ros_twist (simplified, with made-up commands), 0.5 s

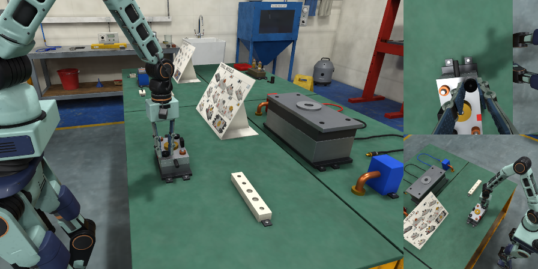R 447 -6 99, 0 1 -100, -98 -18 0, 28. Base. Camera 361 -831 552, 23 87 -43, 97 -25 0

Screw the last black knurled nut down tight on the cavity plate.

twist: {linear: {x: 0.000, y: -0.001, z: -0.002}, angular: {x: 0.01, y: 0.01, z: -2.17}}
gripper: {position: 0.000}
cmd_vel: {linear: {x: 0.000, y: 0.000}, angular: {z: 0.000}}
